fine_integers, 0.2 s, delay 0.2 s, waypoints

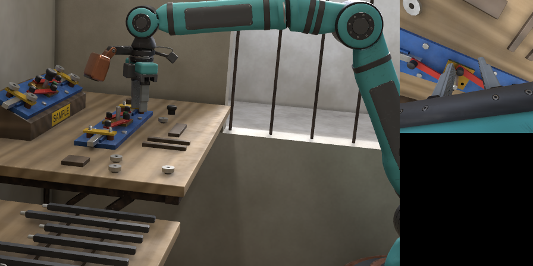R 845 188 71, 0 1 -100, -69 72 0, 42. Camera 250 1839 447, 24 -94 -24, -96 -26 7
84459,18765,7073,-11751,29096,66,4213

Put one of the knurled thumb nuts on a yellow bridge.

82491,7798,7036,-17822,25808,-31,4268
